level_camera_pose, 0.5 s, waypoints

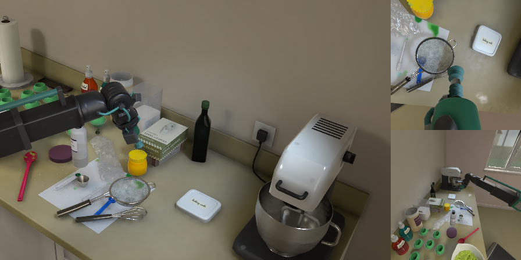R -94 731 1043, 31 92 25, 95 -32 0, 40. Camera 948, 5 54 84, 100 -9 0
R477683511531592525595468500040

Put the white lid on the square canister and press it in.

R515712510533593517593465513040
